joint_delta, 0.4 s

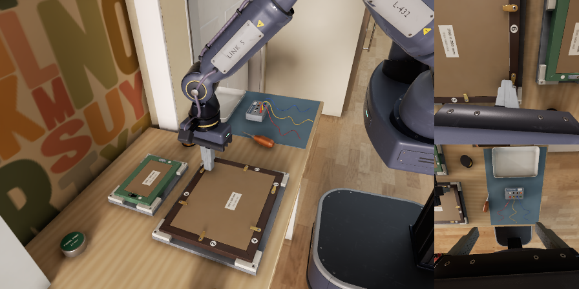R joints -46 38 -11 76 -9 79 39, 444 46 307, 0 0 -100, 0 -100 0, 110. L joints 5 50 -15 82 -11 44 74, 535 321 36, 0 0 -100, 99 -17 0, 0. Torso joints 462. Camera 300 843 532, 30 -74 -61, -94 -34 -5

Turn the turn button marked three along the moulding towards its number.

L503492506503492507477500
